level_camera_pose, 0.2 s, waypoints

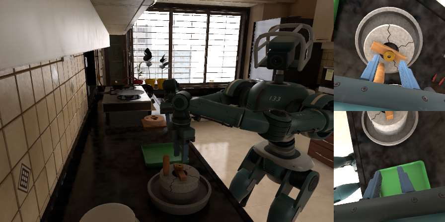R 37 368 976, 9 89 -45, -98 -1 -20, 35. L 55 388 742, 1 100 0, 47 -1 -88, 44. Base. Camera 552, 0 28 96, 100 -1 0
R509592494509589455402499480035 L514597436501600500547499412044 B500500500

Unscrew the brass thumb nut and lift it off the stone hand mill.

L514598435501600500547499412044
